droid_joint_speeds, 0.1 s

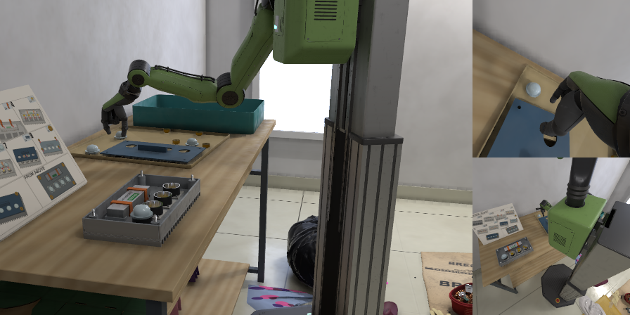R joints 18 25 88 -79 35, 555 -393 77, -5 -5 -100, 78 -62 0, 29, tips 15 16 124, 15 77 125, 6 43 74, -10 40 66. Torso joints 760. Base. Camera 488 1226 461, -19 -94 -28, -98 20 2

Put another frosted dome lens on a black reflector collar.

[0.25, 0.21, -0.56, 0.07, 0.35, 0.70, 0.000, 0.000, 0.000, 0.000, 0.000, 0.000, 0.000, 0.000, 0.000, 0.000, 0.000, 0.000, 0.000, 0.000, 0.000, 0.00]
